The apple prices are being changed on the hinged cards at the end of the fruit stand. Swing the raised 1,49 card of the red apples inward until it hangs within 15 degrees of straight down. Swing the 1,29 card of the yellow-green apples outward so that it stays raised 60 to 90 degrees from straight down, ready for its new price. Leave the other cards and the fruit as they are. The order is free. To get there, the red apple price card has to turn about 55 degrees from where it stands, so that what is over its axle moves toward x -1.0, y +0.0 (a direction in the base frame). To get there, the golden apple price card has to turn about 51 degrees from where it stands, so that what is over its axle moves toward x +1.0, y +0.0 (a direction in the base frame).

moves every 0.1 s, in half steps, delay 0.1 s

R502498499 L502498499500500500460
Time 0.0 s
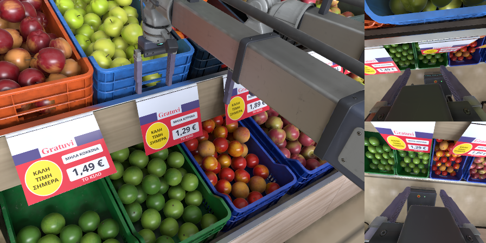C539 R551621428500600500584500554080e569558411 L493621431500600500584500554080e507558410

R508498488 L498498496506500498460
R520498470 L494496492515500494460
R532498449 L487494484524500490460
R543498433 L483488481531500487460
R545498433 L480482478534500483460
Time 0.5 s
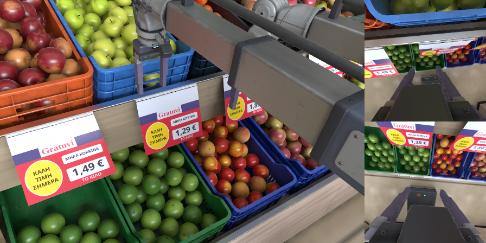C539 R556621420500600500584500554080e575558403 L491620429506599514584487553048e502558400

R540498441 L479476476536500482460
R525498461 L479472476537500484460
R512498482 L481466476537500484500
L479462472535500485500
L477456471534500483500
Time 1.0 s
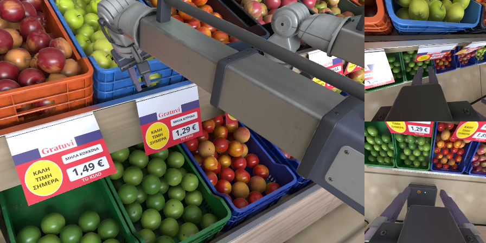C539 R562621411500600500584500554080e581558395 L485613423520588543580460545006e491558379

L475452467534500483500
L474446465536500482500
L473442462537500484500
L472438460537500484500
L470434456534500483500
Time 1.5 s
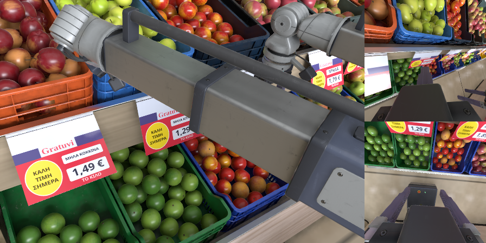C539 R562621411500600500584500554080e581558395 L478600414531568567572438530000e480558358

L468430451536500482500
L466426447534500483500
L465424443537500484500
L463422440535500485500
L461418434536500482500
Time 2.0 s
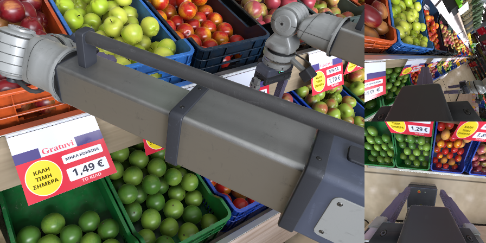C539 R562621411500600500584500554080e581558395 L469583401538540583563422508000e468558338

L461424436532500484500
L467434444528500488500
L479454461518500492500
hold
hold
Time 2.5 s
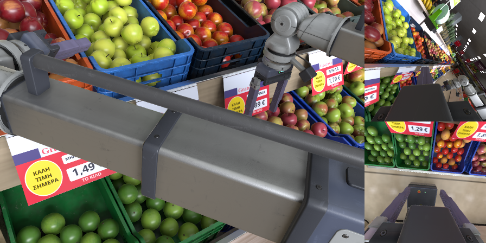C539 R562621411500600500584500554080e581558395 L462570389541519589555417493000e460558325

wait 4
L503496501
hold
L503496501500500500500
hold
hold
hold
R502502499 L502502499
R502510499e502512499 L502508499e500512500
R502520499e502522499 L502518499e500522500
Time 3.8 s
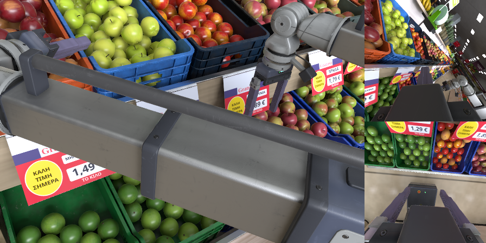C539 R562621411500600500584500554080e581559395 L462570389541519589555417492000e460559325

R503528501e502530499 L503526501e500530500
R503536501e502538499 L503536501e500538500
R502544499e500542500 L503542501e498542501
R502552499e500548500 L502550499e498548501
R502558499e500548500 L502556499e498548501
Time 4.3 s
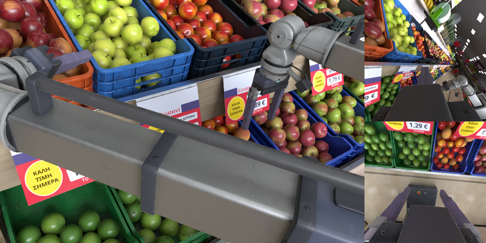C539 R562630411500600500584500554080e581568395 L462579389541519589555417492000e461568325

R501560502e500548500 L502558499e499548503
R500560500e500548500 L503554501e499548503
R500560500e500548500 L501552502e499548503
R502558499e502548499 L500550500e498548501
R503558501e502548499 L502550499e498548501
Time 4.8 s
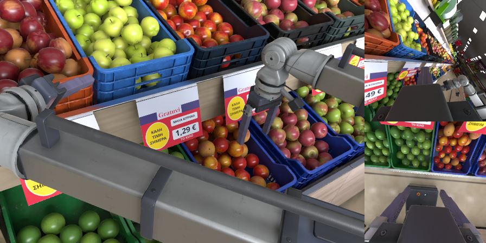C539 R562642411500600500584500554080e581581395 L462593389541520589555417494000e460581325

R503558501e500548500 L502548499e500548500
R502562499e500548500 L503552501e500548500
R502562499e500548500 L503554501e498548501
R500558500e500548500 L502550499e500548500
R500558500e500548500 L502548499e498548501
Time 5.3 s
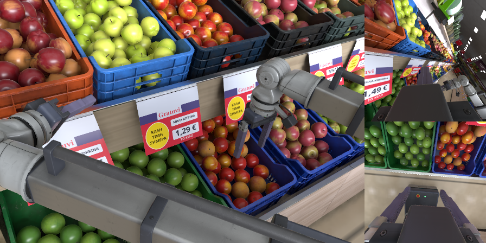C539 R562655411500600500584500554080e581593395 L462605389541521589555417494000e461593325

R500560500e500548500 L500548500e498548501
R502560499e502548499 L503550501e498548501
R503560501e500548500 L503552501e498548501
R503558501e500548500 L502550499e500548500
R503558501e500548500 L500550500e498548501
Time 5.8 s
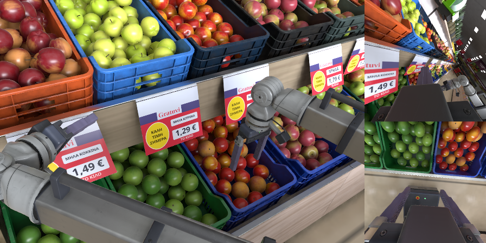C539 R562667411500600500584500554080e581606395 L463618389541520589555417493000e461606325

R500560500e500548500 L500552500e498548501
R500560500e500548500 L503550501e498548501
R500560500e500548500 L503552501e500548500
R502560499e502548499 L502550499e500548500
R502558499e502548499 L500550500e498548501
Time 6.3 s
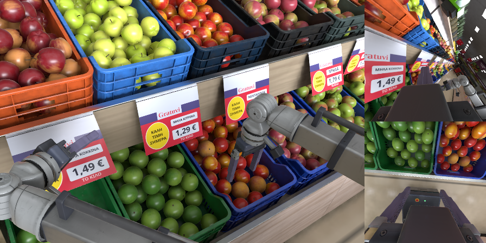C539 R562680411500600500584500554080e581618395 L462630389541520589555417494000e461618325

R502560499e500548500 L502550499e498548501
R500558500e500548500 L503550501e500548500
R500560500e500548500 L502550499e500548500
R501558502e500548500 L500548500e498548501
R503552501e502548499 L500544500e497548499
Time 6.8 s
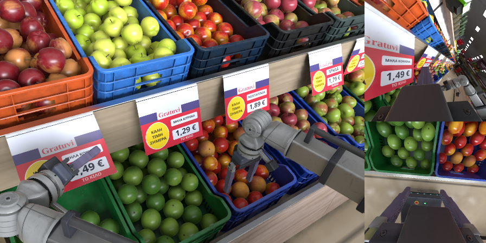C539 R562692411500600500584500554080e581631395 L462643389541520589555417493000e460631325

R503544501e502546499 L503536501e498546501
R502532499e502534499 L502526499e500534500
R500518500e500520500 L502516499e500520500
R500508500e500510500 L502506499e498508501
hold
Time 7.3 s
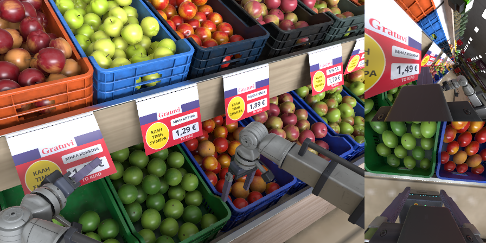C539 R562701411500600500584500554080e581638395 L462650389541519589555417492000e460638325

hold
R502498499 L501500502
L498514505493498505500
L497530512488496507500
L493542518481494512500
L488550523478492514500
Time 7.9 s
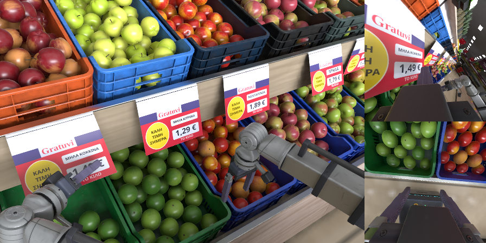C539 R562701411500600500584500554080e581638395 L462654391539525589558418498000e461638327

L480556530476492515500
L476560536472490516500
L472560547472490516500
L468554551474490516500
L464546557478492514500
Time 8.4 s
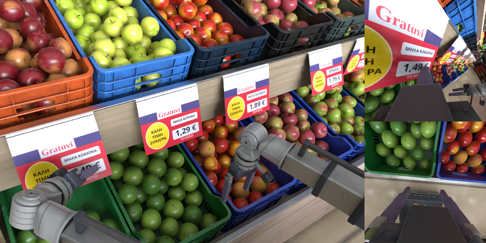C539 R562701411500600500584500554080e581638395 L456669400528548583567428519000e462638339

L462538558481492512500
L465526556486492508500
L469518548490492507500
L480508530
L494502511
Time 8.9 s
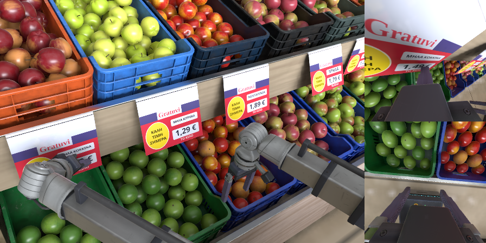C539 R562701411500600500584500554080e581638395 L447677413518560578571437532000e458638353

hold
hold
L525500509498498496500
L552502523494496492500
L577504543492494486500
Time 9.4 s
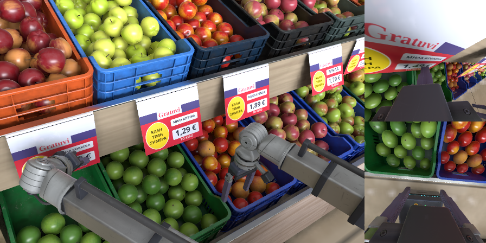C539 R562701411500600500584500554080e581638395 L450677415518561577569437534000e462638355

L586506557491492484500
L588506569490490482500
L584506568490490482500
L573504564491492484500
L564502557492494486500
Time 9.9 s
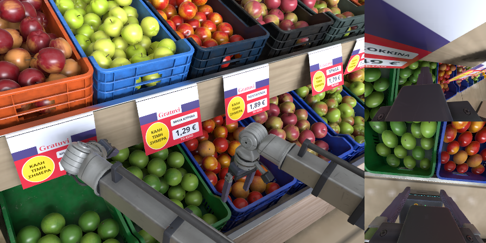C539 R562701411500600500584500554080e581638395 L470679430522565573557431544000e478638370

L556502550495494489500
L549500542496496491500
L539500531498498494500
L530498520
L524496505
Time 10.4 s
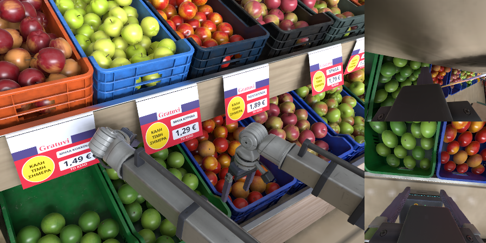C539 R562701411500600500584500554080e581638395 L482680441524566571550429549000e486638379

L521492493504500498500
L522488480506500498500
L525482467509500496500
L533470455515502494500
L538458447519502489500
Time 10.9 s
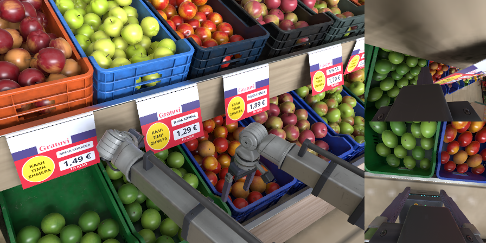C539 R562701411500600500584500554080e581638395 L488678437525562574548426546000e491638371

L538446447525502487500
L538438451529502485500
L534428457532502484500
L530422463534502483500
L521430473530502485500
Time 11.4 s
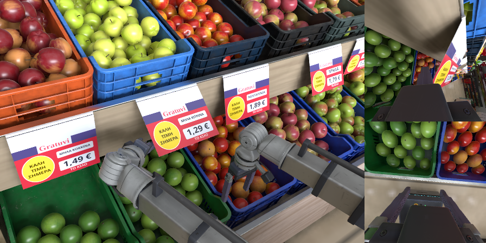C539 R562701411500600500584500554080e581638395 L497664425533540586539412526000e496638354

L514442483523502488500
L507464491515502494500
hold
L502494499
hold
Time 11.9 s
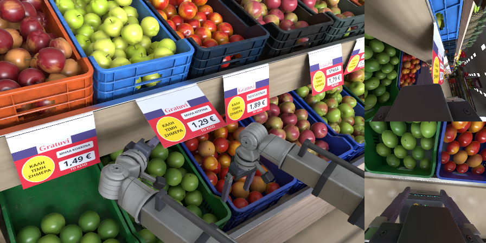C539 R562701411500600500584500554080e581638395 L499654421536525590533407512000e497638350

hold
L498518486491500504500
L495542467481500506540
L489560448472500510540
L486570436467500514540
L484574427463500516540
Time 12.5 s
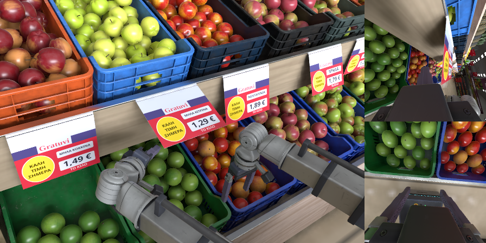C539 R562701411500600500584500554080e581638395 L497665412534542584539412528004e497638345

L482574423463500516540
L480570419462500514540
L477566416462500514540
L479556422468500512540
L483544435474500511540
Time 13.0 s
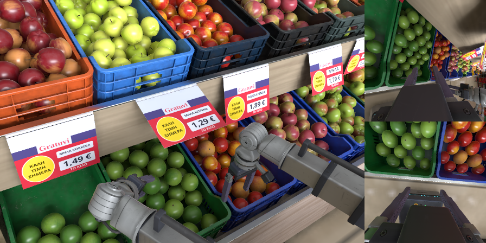C539 R562701411500600500584500554080e581638395 L492681393527568568549429552049e497638337

L490526461483500507500
hold
hold
hold
hold
